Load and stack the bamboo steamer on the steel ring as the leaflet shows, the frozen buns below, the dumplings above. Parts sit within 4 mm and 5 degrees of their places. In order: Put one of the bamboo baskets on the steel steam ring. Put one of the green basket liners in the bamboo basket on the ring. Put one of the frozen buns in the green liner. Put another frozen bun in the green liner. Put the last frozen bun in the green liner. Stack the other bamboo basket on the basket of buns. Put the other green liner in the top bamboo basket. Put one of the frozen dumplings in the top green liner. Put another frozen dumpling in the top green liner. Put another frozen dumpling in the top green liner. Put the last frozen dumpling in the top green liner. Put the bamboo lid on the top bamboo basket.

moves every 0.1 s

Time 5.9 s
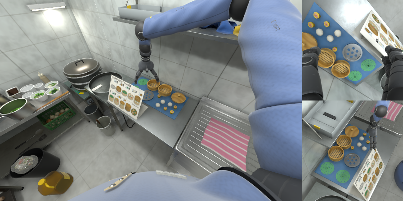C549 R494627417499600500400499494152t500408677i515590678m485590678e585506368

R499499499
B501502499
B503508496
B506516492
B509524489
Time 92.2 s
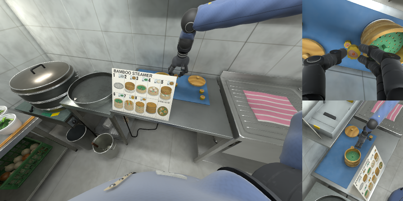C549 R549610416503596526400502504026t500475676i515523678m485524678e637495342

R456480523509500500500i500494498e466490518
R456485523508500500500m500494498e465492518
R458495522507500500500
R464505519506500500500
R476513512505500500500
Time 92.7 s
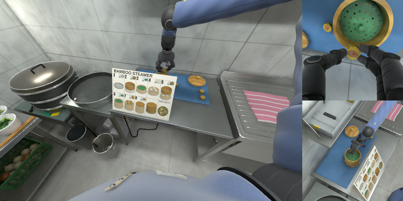C549 R528608428503593538400502504026t500475676i515523678m485524678e618492352

R489517504503500500500
R498511500
R500503498
hold
hold
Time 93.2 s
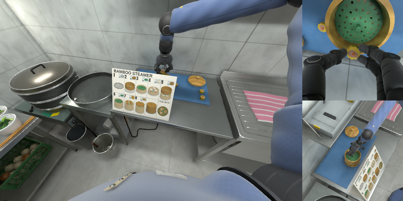C549 R526612429503592539400502505026t500475676i515523678m485524678e615495355

R498505499
R499513499e499508504
R499518499e499510505
R499518499e500513506
R500516499e501513506
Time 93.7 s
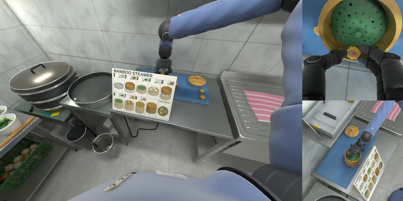C549 R526620429503592539400502505026t500475676i515523678m485524678e614498357

R500513499e501511505
R499508499e501508503
R498505499
R499502499
hold
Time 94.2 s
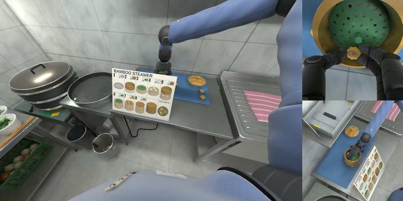C549 R526624429503592539400502505026t500475676i515523678m485524678e614501358

hold
hold
Rt500504499i500497499m500497499
Rt500499500i500499500m500499500
Rt500498500i500502500m500502500
Rt500498500i500502500m500503500
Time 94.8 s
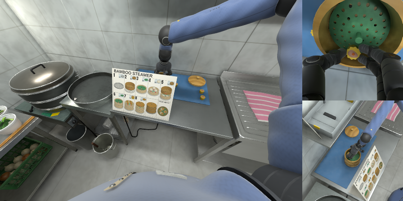C549 R527624429503592539400502505029t500473677i515524678m485525678e614501358

Ri500502500m500502500
hold
R499498499i500501500
R499496499t500499500i500501500
Rm500501500
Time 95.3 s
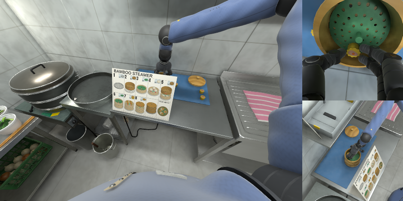C549 R527624429503592539400502505032t500472677i515526678m485526678e614501358

Ri500501500
hold
hold
R498491496
R497482494
R497471493500499500500
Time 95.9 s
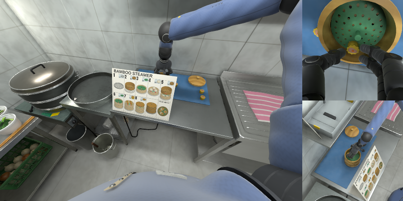C549 R526619428503592539400502504033t500472677i515527678m485527678e615499357

R497464493499498499500e502481490
R498454496497494497500e500475488
R498446499496490496500e499472486
R498444500495487495500e499472485
R500445500494485495500e497473485
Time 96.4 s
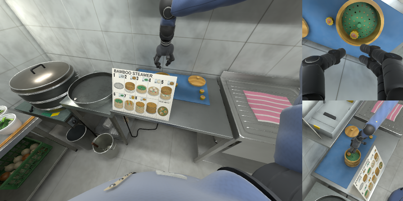C549 R526593427502594534401507487033t500472677i515527678m485527678e615485350

R502446500494485495500e496475486
R506450500494484495500e497478486
R517466501494483495500e505487488
R528483503494483495500e512496491
R532506503494483496500e515506496
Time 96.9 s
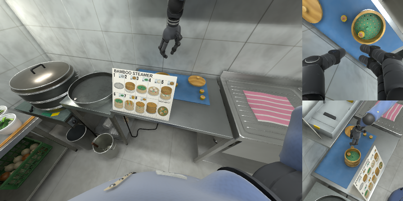C549 R533575427502597526410512459033t500472677i515527678m485527678e618475342

R531525503493483496500e515514502
R526534502494483497500e512518506
R522536502495483497500e510518507
R520538500495483497500e508520508
R518539500494483498500e506521510
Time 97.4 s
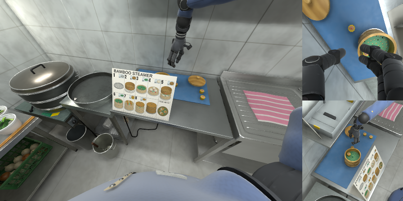C549 R547594429501599515429511431033t500472677i515527678m485527678e624482343

R518542500494483498500e505522511
R516545501495483499500
R514548501495483499500e509538515
R512549501496484500500e508540516
R510549500496487500500
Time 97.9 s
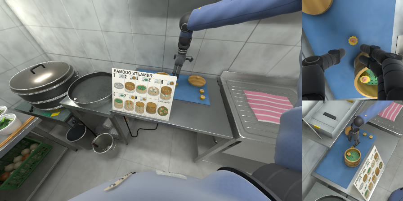C549 R556620430500600504455504411033t500472677i515527678m485527678e627498350

R506544499497489500500e501533514
R501534499498492500500e504536512
R501522499499495500500
R500510498
R499502498
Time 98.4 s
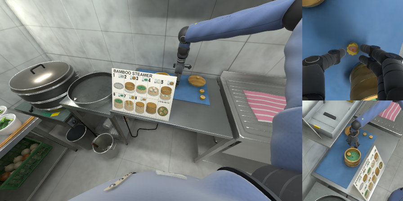C549 R558637430499600500467500406033t500472677i515527678m485527678e627510355

hold
hold
R499503501t500498500i500502500m500502500
R499509501
R499512500
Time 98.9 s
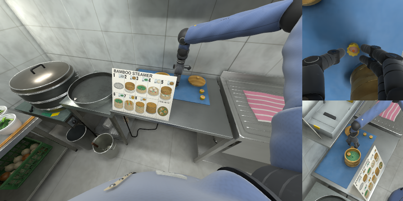C549 R558640430499600500467500406036t500470677i515528678m485529678e627512355

R499511499
R499508499
R499504499
hold
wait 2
Rt500505500i500495500m500495500
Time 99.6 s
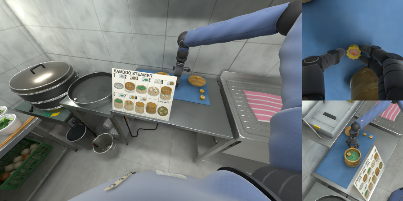C549 R558643430499600500467500406037t500470677i515529678m485529678e627514356

hold
Rt500505500
Rt500505500i500495500m500495500
Rt500500499i500501500m500495500
Rt500502499i500499499m500499499
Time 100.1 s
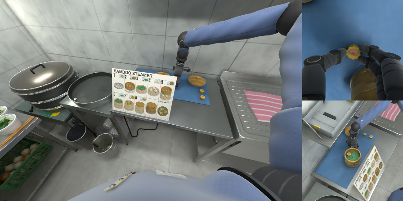C549 R558643430499600500467500406028t500474677i515525678m485524678e627514356

Rt500506498i500496499m500498499
Rt500507498m500498499
R499495499i500496499m500497499
R499488499m500496499
R499477499500500498500i500495499
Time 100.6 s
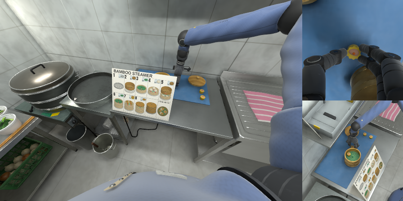C549 R558641430499600500467500406026t500475676i515525678m485524678e627514356

R498465499499501495500
R496457498497502493500t500506498m500495498e475474504
R493453499496502491500i500495498e465469506
R488454496496502489500t500507498i500494498m500494498
R481458493496503488500
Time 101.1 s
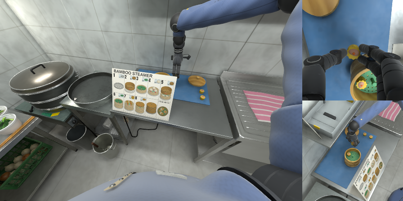C549 R556620430512599496464501407026t500475676i515524678m485524678e615499357

R472465490496503487500m500495499
R463476486495503487500e434482514
R458486484496503488500e427480511
R459496484497502490500e426480506
R467503487498501493500e437485503
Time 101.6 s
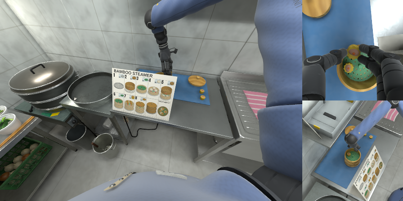C549 R537610422533594488460503408026t500476676i515524678m485524678e582486361

R478507491498501495500e453491501
R488506494e471496501
R495502497
hold
hold
